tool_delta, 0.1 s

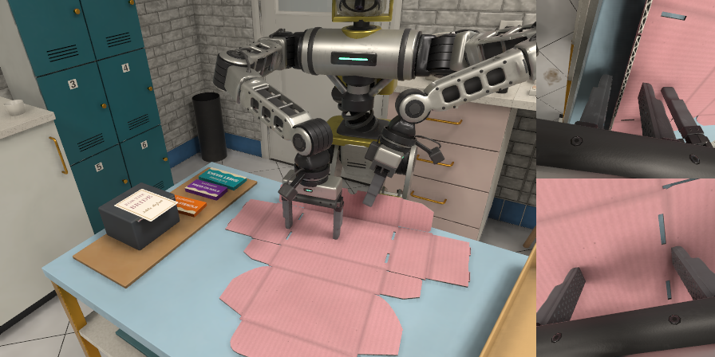R 62 519 675, 0 100 -1, -91 0 41, 95. L 193 479 717, -35 93 -11, -40 -25 -88, 30. Base. Camera 534, -3 50 86, 100 6 0

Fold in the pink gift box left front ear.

R500500515500499500499 L497502492497502499504 B500500500
